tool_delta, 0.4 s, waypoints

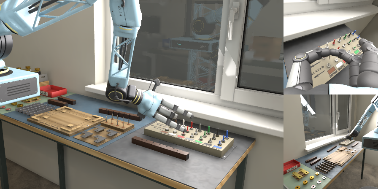R 146 417 1152, 84 48 26, 33 -8 -94, 0, tips 0 -13 157, 30 95 176, 0 6 160, -30 95 176. Camera 509, 1 27 96, 100 -2 0

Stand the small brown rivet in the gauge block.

R491499505498501504501t500502499i500505498m500497498r500504498
